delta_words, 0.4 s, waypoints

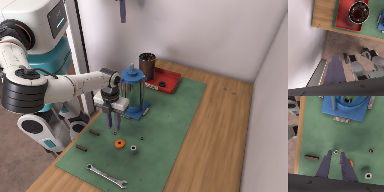R -113 687 592, 0 100 0, 93 0 -37, 26. L -104 435 1139, 0 100 0, -9 0 -100, 0. Base. Camera 737, 2 65 76, 100 -2 0

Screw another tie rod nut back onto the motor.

R right 1 down 31 near 1 tipaway 0 close 3 L right 0 B500500500
